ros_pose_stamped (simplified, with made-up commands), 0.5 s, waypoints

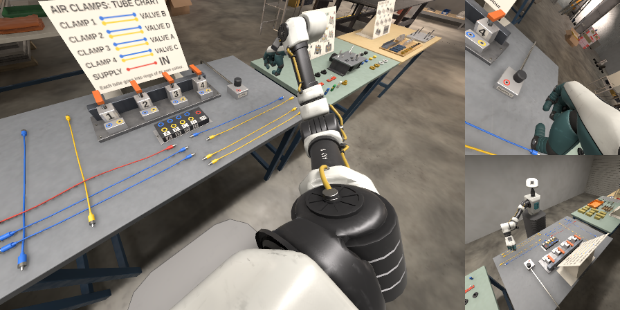R 534 -609 172, 7 -13 -99, 99 -11 9, 13, tips 17 27 107, 17 67 108, 6 43 74, -10 40 66, -22 39 60. Base. Camera 94 -55 504, 44 -38 -81, -59 -80 5
pose: {position: {x: 0.5335, y: -0.6089, z: 0.1725}, orientation: {x: 0.745, y: 0.662, z: -0.015, w: 0.072}}
gripper: {position: 0.0125}
thumb: {thumb_x: 0.0170, thumb_y: 0.0274, thumb_z: 0.1065}
index: {index_x: 0.0174, index_y: 0.0666, index_z: 0.1076}
middle: {middle_x: 0.0060, middle_y: 0.0433, middle_z: 0.0743}
ring: {ring_x: -0.0100, ring_y: 0.0401, ring_z: 0.0663}
little: {little_x: -0.0215, little_y: 0.0394, little_z: 0.0597}
base: {forward: 0.0000, left: 0.0000, turn_left: 0.000}

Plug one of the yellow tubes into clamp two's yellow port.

pose: {position: {x: 0.5387, y: -0.6081, z: 0.1701}, orientation: {x: 0.745, y: 0.663, z: -0.018, w: 0.071}}
thumb: {thumb_x: 0.0171, thumb_y: 0.0274, thumb_z: 0.1065}
index: {index_x: 0.0168, index_y: 0.0663, index_z: 0.1077}
middle: {middle_x: 0.0060, middle_y: 0.0433, middle_z: 0.0745}
little: {little_x: -0.0213, little_y: 0.0394, little_z: 0.0598}
base: {forward: -0.0003, left: -0.0004, turn_left: -0.001}
